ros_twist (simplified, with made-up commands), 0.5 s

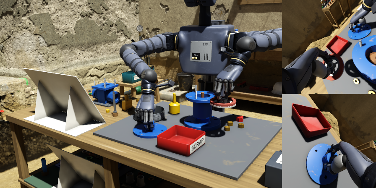R 684 -43 39, 1 1 -100, 95 30 1, 30, tips 14 24 124, 24 69 125, 5 70 126, -10 43 56, -22 42 51. L 625 255 178, 0 0 -100, -90 44 0, 17, tips 16 -31 124, 24 -63 125, 6 -64 125, -10 -43 56, -22 -42 51. Camera 1776 532 536, -84 -47 -27, -48 88 -5

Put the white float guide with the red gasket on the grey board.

right_twist: {linear: {x: 0.000, y: 0.000, z: 0.000}, angular: {x: 0.00, y: 0.00, z: 0.00}}
right_gripper: {position: 0.015}
right_thumb: {thumb_x: 0.000, thumb_y: 0.000, thumb_z: 0.000}
right_index: {index_x: 0.000, index_y: 0.000, index_z: 0.000}
right_middle: {middle_x: 0.000, middle_y: 0.000, middle_z: 0.000}
right_ring: {ring_x: 0.000, ring_y: 0.000, ring_z: 0.000}
right_little: {little_x: 0.000, little_y: 0.000, little_z: 0.000}
left_twist: {linear: {x: 0.017, y: 0.019, z: -0.217}, angular: {x: 0.00, y: 0.00, z: -0.29}}
left_gripper: {position: 0.003}
left_thumb: {thumb_x: 0.000, thumb_y: 0.000, thumb_z: 0.000}
left_index: {index_x: 0.000, index_y: 0.000, index_z: 0.000}
left_middle: {middle_x: 0.000, middle_y: 0.000, middle_z: 0.000}
left_ring: {ring_x: 0.000, ring_y: 0.000, ring_z: 0.000}
left_little: {little_x: 0.000, little_y: 0.000, little_z: 0.000}
